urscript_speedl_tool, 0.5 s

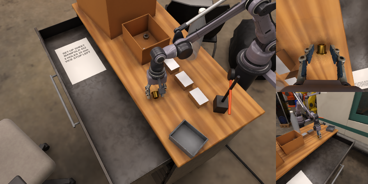R 77 875 525, 2 99 -11, -99 0 -15, 52. Camera 1780, 0 85 52, 100 0 0

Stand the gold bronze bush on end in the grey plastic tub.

speedl(in_tool([0.007, 0.000, 0.002, 0.00, -0.70, 0.00]), a=5)
rq_move(129)
